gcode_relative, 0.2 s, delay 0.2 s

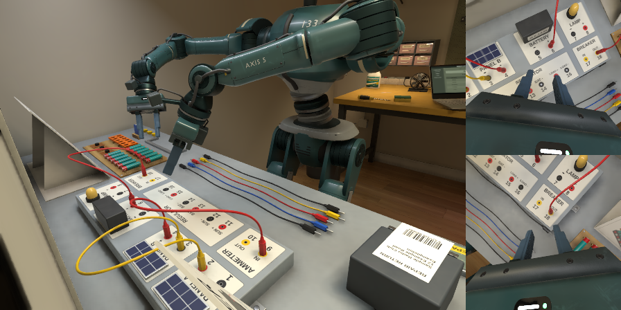R 520 -244 149, 28 36 -89, 79 -61 0, 39. L 596 12 148, 38 -33 -87, -65 -76 0, 40. Base. Camera 860 531 397, -61 -69 -39, -73 68 -7

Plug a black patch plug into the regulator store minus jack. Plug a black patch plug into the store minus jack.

T1 G91 G1 X-9.1 Y0.1 Z6.2 A-5.4 B3.5 C3.3 S40.2
T2 G91 G1 X-14.6 Y21.4 Z6.3 A4.8 B4.4 C-4.5 S40.2
